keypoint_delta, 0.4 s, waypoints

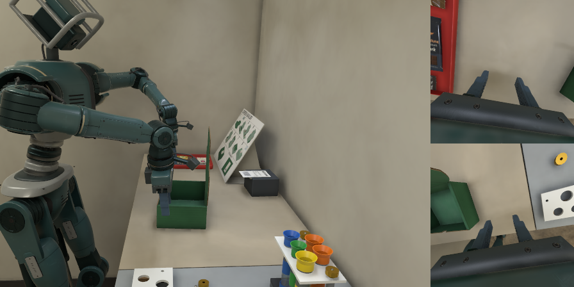R -113 412 924, 8 98 17, 6 17 -98, 45. L -154 463 1521, 14 99 0, 10 -1 -99, 58. Base. Camera 1403, 1 24 97, 100 -5 0

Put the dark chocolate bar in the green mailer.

R500499501501501499501501499 L481517666506501502496501501 B500500500
